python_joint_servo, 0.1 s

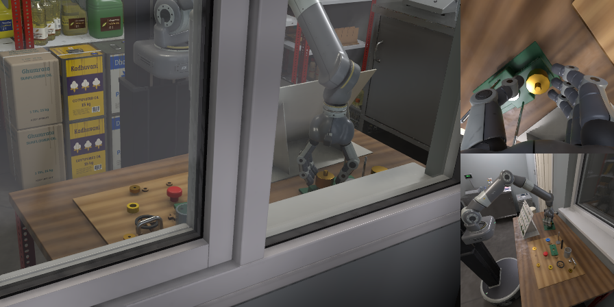R joints -23 56 -24 76 8 62 118, 719 94 897, 1 0 -100, -78 -63 0, 54, tips 0 -39 176, 30 35 178, 0 39 179, -30 35 178. Torso joints 803. Base. Camera 1800 -945 1641, -75 51 -43, 54 84 6
arm.servo_j([-0.399, 0.969, -0.421, 1.325, 0.136, 1.089, 2.051])
arm.gripper.move(0.054)
arm.move_thumb(0.000, -0.039, 0.176)
arm.move_index(0.030, 0.035, 0.178)
arm.move_middle(0.000, 0.039, 0.179)
arm.move_ring(-0.030, 0.035, 0.178)
torso.move(0.803)
base.move(0.000, 0.000, 0.000)

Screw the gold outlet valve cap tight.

arm.servo_j([-0.333, 0.948, -0.312, 1.325, 0.033, 1.071, 1.666])
arm.gripper.move(0.055)
arm.move_thumb(0.000, -0.040, 0.176)
arm.move_index(0.030, 0.037, 0.178)
arm.move_middle(0.000, 0.038, 0.179)
arm.move_ring(-0.030, 0.037, 0.178)
